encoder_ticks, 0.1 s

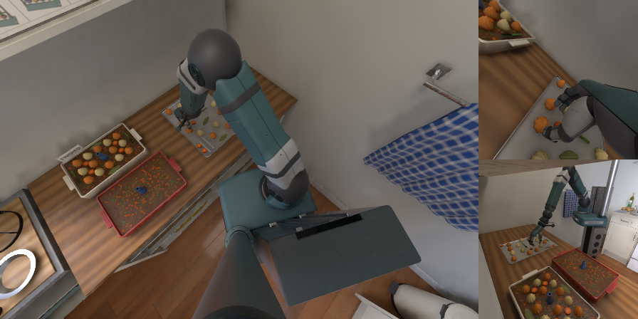R joints -32 41 112 -11 2, 529 309 75, 0 3 -100, 86 50 2, 46, tips 15 16 125, 21 77 125, 4 77 125. Torso joints 644. Base. Camera -6 159 790, 35 -9 -93, -25 -97 0
1686,2512,3325,1923,2069,46,15,16,125,21,77,125,4,77,125,644,0,0,2048

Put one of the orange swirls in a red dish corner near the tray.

1687,2526,3323,1912,2069,46,16,16,125,21,77,125,4,78,125,644,0,0,2048
